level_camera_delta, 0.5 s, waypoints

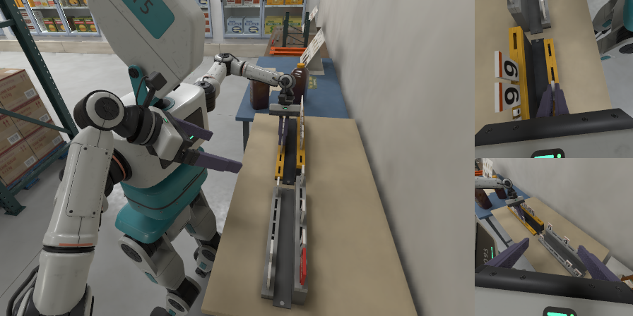R -52 350 473, 67 61 42, 51 3 -86, 128. L 175 664 939, -7 91 -40, -98 0 18, 6. Base. Camera 734, -2 62 78, 100 3 0

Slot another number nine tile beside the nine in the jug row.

L500502500500500500524 B500500500
